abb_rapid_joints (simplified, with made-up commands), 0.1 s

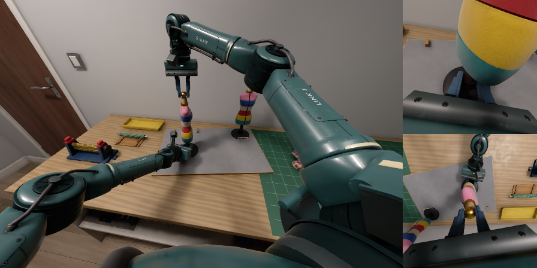R joints 109 22 -93 47 -80 105 50, 600 -221 325, 0 0 -100, 42 91 1, 23. L joints 76 -13 -119 47 7 -11 -84, 600 -219 39, 57 -67 -47, -76 -65 0, 31. Torso joints 404. Base. Head -28 38. Camera 106 -40 525, 70 -37 -61, -47 -89 0
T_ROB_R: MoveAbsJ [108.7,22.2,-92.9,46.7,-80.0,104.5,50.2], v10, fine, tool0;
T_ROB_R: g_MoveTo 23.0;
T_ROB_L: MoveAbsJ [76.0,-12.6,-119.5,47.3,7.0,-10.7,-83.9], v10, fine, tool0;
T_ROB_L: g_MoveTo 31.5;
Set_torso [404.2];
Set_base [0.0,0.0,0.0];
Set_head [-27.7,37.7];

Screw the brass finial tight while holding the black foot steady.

T_ROB_R: MoveAbsJ [108.9,22.1,-93.8,46.7,-79.5,104.3,78.2], v40, fine, tool0;
T_ROB_R: g_MoveTo 17.2;
T_ROB_L: MoveAbsJ [76.0,-12.6,-119.5,47.4,7.3,-10.6,-83.8], v20, fine, tool0;
T_ROB_L: g_MoveTo 20.6;
